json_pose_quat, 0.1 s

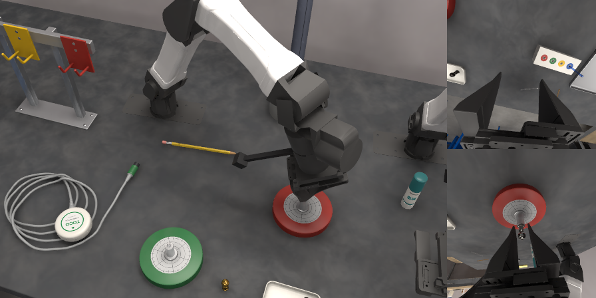R 283 55 68, -8 32 -94, -98 -22 1, 25. L 397 294 111, -3 -3 -100, 0 100 -3, 75. Camera 814 34 827, -62 -15 -77, -22 97 -2
{"right": {"position": [0.283, 0.055, 0.068], "rotation": [0.102, -0.769, 0.617, 0.134], "gripper": 0.025}, "left": {"position": [0.397, 0.294, 0.111], "rotation": [0.014, 0.001, -1.000, 0.015], "gripper": 0.075}}

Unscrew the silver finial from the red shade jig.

{"right": {"position": [0.279, 0.055, 0.067], "rotation": [0.129, -0.616, 0.770, 0.107]}}
